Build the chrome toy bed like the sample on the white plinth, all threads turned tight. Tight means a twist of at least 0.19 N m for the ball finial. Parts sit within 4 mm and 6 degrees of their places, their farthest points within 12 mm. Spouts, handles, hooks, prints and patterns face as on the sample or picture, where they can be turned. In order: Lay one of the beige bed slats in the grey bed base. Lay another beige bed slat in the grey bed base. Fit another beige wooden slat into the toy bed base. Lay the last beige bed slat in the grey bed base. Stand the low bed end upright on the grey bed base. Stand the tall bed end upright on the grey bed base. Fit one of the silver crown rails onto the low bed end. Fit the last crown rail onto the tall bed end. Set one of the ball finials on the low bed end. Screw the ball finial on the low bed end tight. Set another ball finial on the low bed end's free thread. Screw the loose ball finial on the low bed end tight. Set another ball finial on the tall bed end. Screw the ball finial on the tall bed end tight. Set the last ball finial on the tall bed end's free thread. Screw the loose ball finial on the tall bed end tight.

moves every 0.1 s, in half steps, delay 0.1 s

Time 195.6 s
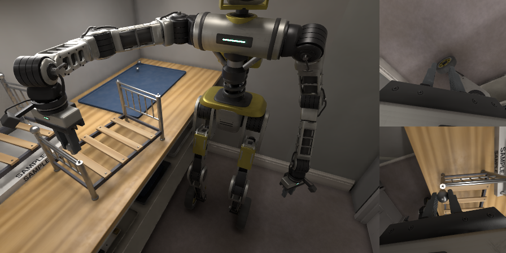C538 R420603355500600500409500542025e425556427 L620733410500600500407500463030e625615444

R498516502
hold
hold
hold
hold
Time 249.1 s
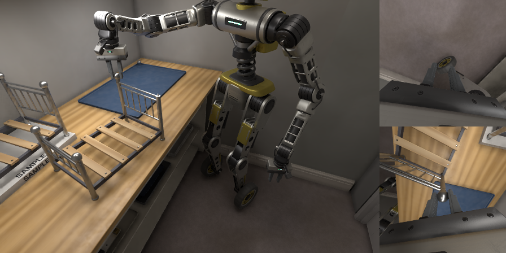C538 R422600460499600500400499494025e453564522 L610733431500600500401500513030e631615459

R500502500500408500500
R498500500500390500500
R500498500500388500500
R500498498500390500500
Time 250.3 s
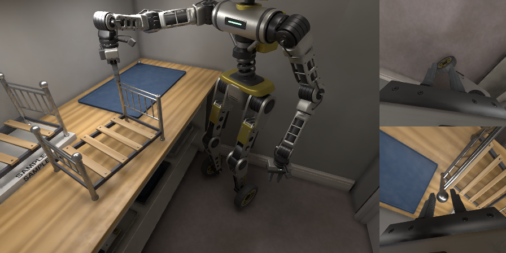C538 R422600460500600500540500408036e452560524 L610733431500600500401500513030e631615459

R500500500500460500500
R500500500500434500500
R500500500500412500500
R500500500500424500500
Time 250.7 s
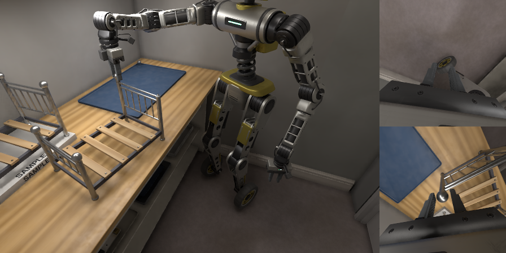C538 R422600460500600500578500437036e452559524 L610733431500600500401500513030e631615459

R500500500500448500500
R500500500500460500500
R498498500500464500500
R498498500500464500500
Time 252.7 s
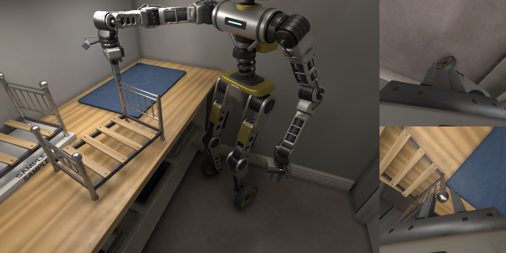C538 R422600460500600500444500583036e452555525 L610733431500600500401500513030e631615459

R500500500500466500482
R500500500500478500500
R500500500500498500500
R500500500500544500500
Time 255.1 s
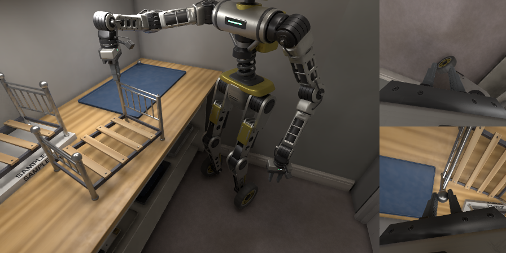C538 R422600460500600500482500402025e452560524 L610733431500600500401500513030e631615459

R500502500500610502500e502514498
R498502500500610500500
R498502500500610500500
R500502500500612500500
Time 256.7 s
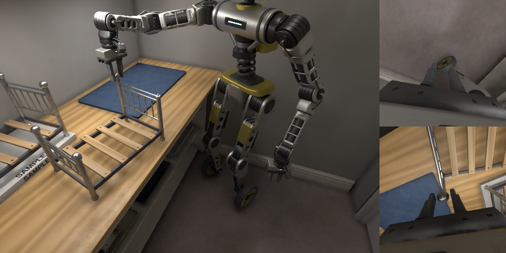C538 R422600460500600500466500406036e452561524 L610733431500600500401500513030e632615459

R500500500500390500500
R500498500500390500500
R500498500500390500500
R500500500500390500500
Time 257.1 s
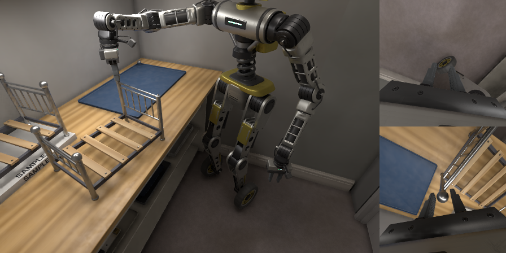C538 R422600460500600500547500412036e452559524 L610733431500600500401500513030e632615459

R500500500500388500500
R500500500500388500500
R500500500500390500500
R500500500500390500500
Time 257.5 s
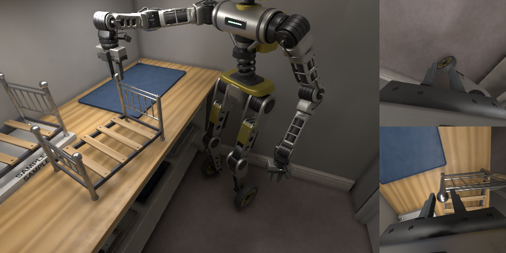C538 R422600460500600500597500476036e452558524 L610733431500600500401500513030e632615459

R500500500500390500500
R500500500500390500500
R500498500500390500500
R500500500500390500500
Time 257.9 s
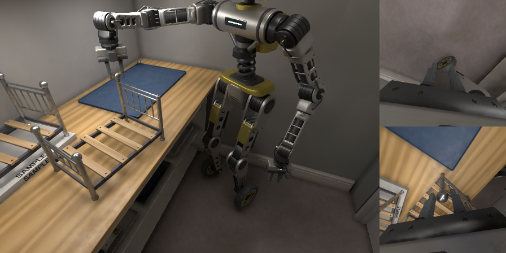C538 R422600460500600500583500555036e452556525 L610733431500600500401500513030e632615459

R500500500500390500500
R500500500500390500500
R500500500500388500500
R500500500500388500500
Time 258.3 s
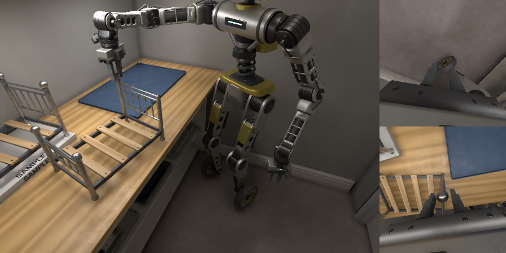C538 R422600460500600500515500599036e452555525 L610733431500600500401500513030e632615459

R500500500500390500500
R500500500500390500500
R500500500500398500500
R500498500500436500500
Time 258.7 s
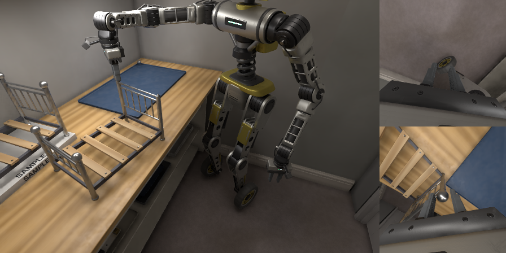C538 R422600460500600500438500579036e451555525 L610733431500600500401500513030e632615459

hold
R500500500500496500500
R500502500500500500482
hold
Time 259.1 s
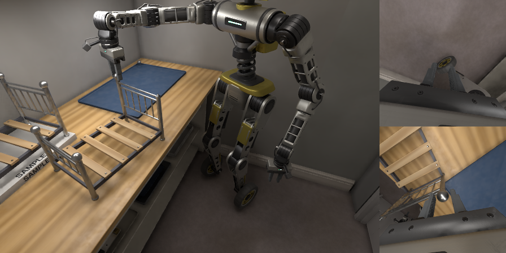C538 R422600460500600500430500572035e451554525 L610733431500600500401500513030e632615459

R500500500
hold
R500500500500508500500
R500500500500546500500
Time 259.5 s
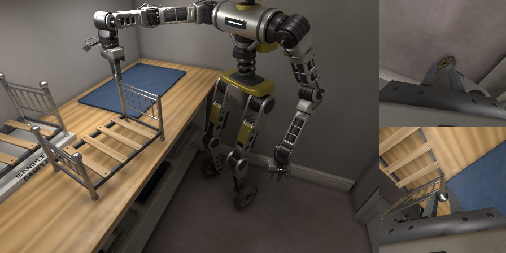C538 R422600460500600500432500574026e451554525 L610733431500600500401500513030e632615459

R500502500500588500490e501510496
R500502500500606500500
R500502500500610500500
R500502500500610500500
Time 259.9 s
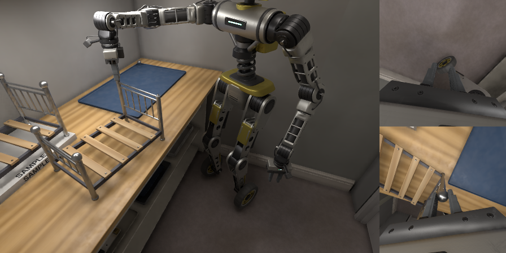C538 R422600460500600500499500600025e452556525 L610733431500600500401500513030e632615459

R500502500500610500500
R500502502500610500500
R500502502500612500500
R500502500500612498500
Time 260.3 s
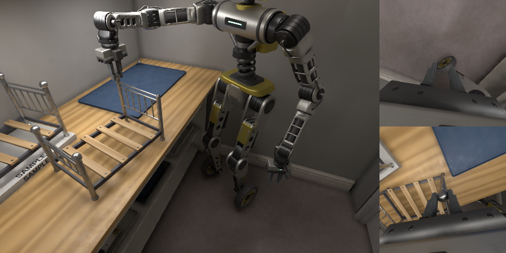C538 R422600460500600500573500568025e452557525 L610733431500600500401500513030e632615459

R500502500500610498500
R500502500500610500500
R500502500500610500500
R500502500500610500500
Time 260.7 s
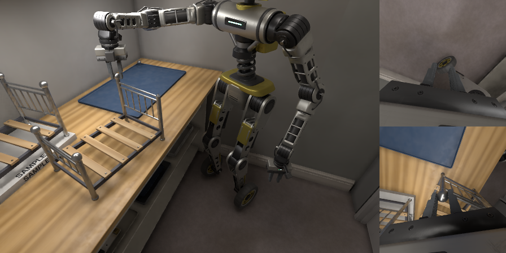C538 R422600460500600500600500491025e452558525 L610733431500600500401500513030e632615459

R500502500500610500500
R500502500500610500500
R500502500500612500500e502512498
R500502500500612500500
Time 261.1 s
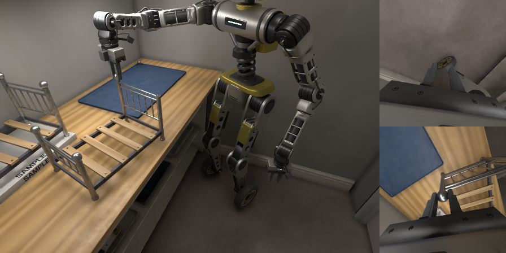C538 R422600460500600500560500420025e452559524 L610733431500600500401500513030e631615459

R500502500500610500500
R502502500500610500500
R502502500500610500500
R500502500500610500500
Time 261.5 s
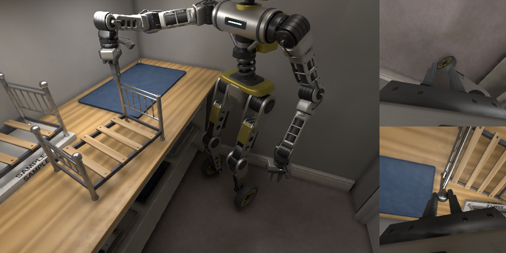C538 R422600460500600500482500402025e452561524 L610733431500600500401500513030e631615459

R500502498500610500500
R500502498500610500500
R500502500500610500500
R500502500500610500500
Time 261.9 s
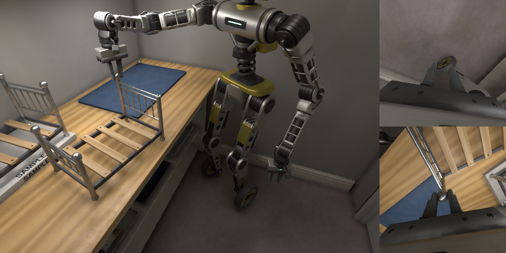C538 R422600460500600500415500447025e453562523 L610733431500600500401500513030e631615459

R500502500500604500500e504516497
R500502500500566500500
hold
hold
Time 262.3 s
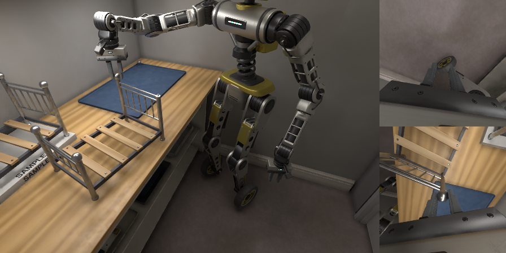C538 R422600460500600500400500494025e453564523 L610733431500600500401500513030e631615459

hold
R498502498500456500511
R498502498500408500500
R500502500500390502500
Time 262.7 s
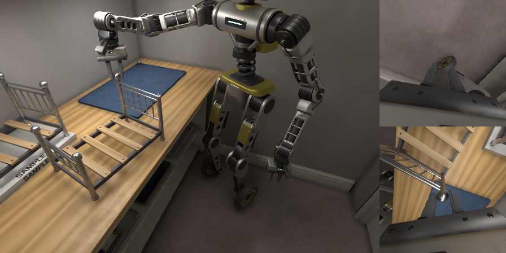C538 R422601460500600500408500462036e453563523 L610733431500600500401500513030e631615459

R500498500500390502500
R500498500500390500500
R500498500500390500500
R498500500500390500500
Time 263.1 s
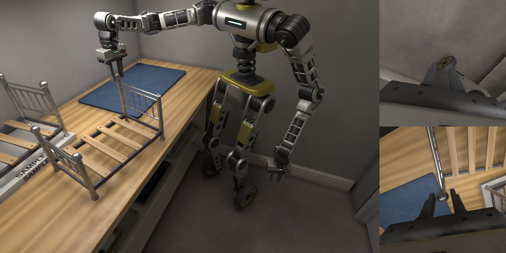C538 R422600460500600500466500406036e452561524 L610733431500600500401500513030e631615459

R500500500500388500500
R500500498500388500500
R500498500500390500500
R500498500500390500500
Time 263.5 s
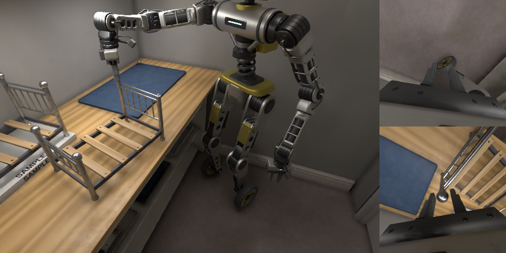C538 R422600460500600500547500412036e452559524 L610733431500600500401500513030e631615459

R500500500500390500500
R500500500500390500500
R498500500500390500500
R500500500500390500500
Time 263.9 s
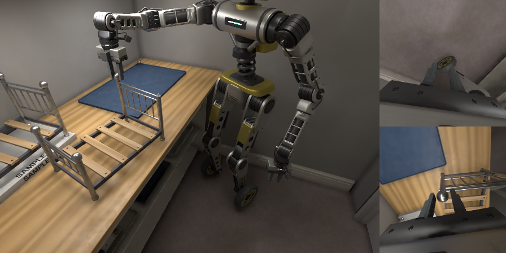C538 R422600460500600500597500476036e452558524 L610733431500600500401500513030e631615459

R500500500500390500500
R500500500500390500500
R500500500500390500500
R500500500500388500500
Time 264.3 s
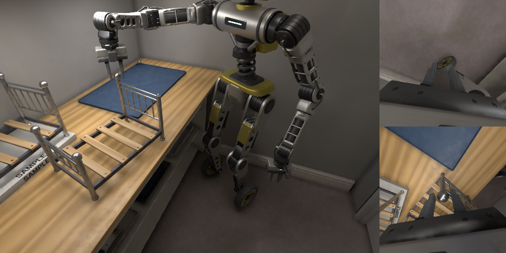C538 R422600460500600500583500555036e452557525 L610733431500600500401500513030e631615459

R500500500500388500500
R500500500500390500500
R500500500500390500500
R500500500500390500500
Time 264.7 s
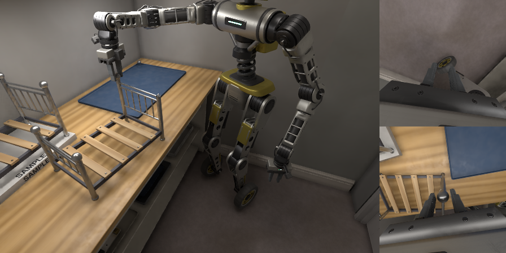C538 R422600460500600500514500599036e452556525 L610733431500600500401500513030e631615459

R500500500500390500500
R500500500500390500500
R500500500502398500500
R500498500502436500500
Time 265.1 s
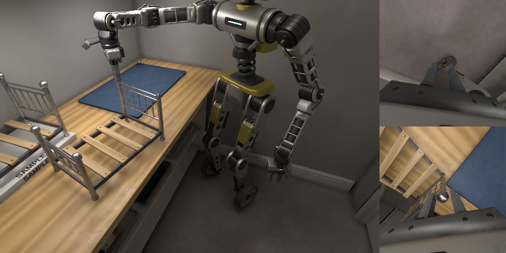C538 R422600460500600500438500579036e452555525 L610733431500600500401500513030e631615459

R500498498500476500500
hold
R500500500500500500482
hold
